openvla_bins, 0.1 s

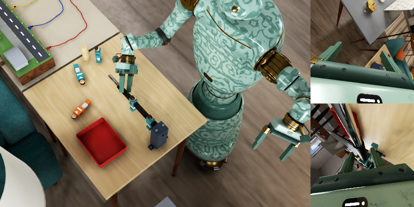R -135 -62 1805, -9 99 11, 51 -5 86, 46. L 401 168 1409, -46 78 43, -89 -38 -27, 110. Base. Camera 1688, 5 -49 -87

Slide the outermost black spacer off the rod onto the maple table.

128 132 128 128 128 128 107 128 128 128 128 128 128 255 128 128 128
